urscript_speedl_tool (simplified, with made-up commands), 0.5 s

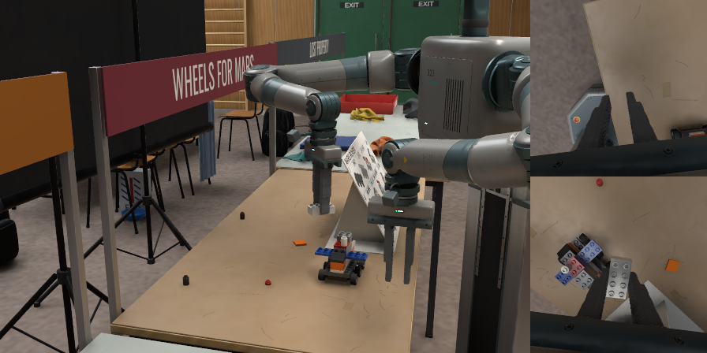R 141 462 1433, 0 100 0, -32 0 95, 30. L 275 522 1135, 1 100 0, -94 0 34, 26. Base. Camera 623, 0 26 97, 100 1 0

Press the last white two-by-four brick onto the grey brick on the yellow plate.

right: speedl(in_tool([-0.070, -0.101, 0.017, 0.00, 0.00, 1.04]), a=5)
right: rq_move(214)
left: speedl(in_tool([0.000, 0.000, 0.000, 0.00, 0.00, 0.00]), a=5)
left: rq_move(203)
set_base([0.000, 0.000, 0.000])
